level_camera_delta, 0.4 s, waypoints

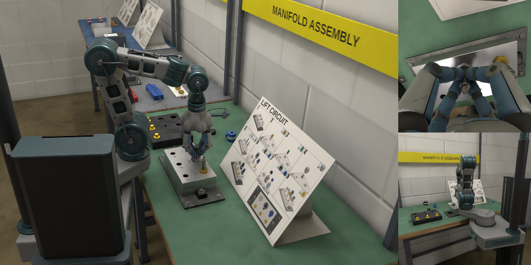R -4 693 1104, -1 100 0, -63 0 -77, 10, tips 0 -14 156, 15 0 156, 0 15 157, -14 0 157. Base. Camera 1701, 0 49 87, 100 -1 0

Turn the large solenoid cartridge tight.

R501498500499575499507t500495500i505500500m500505500r495500500 B500500500
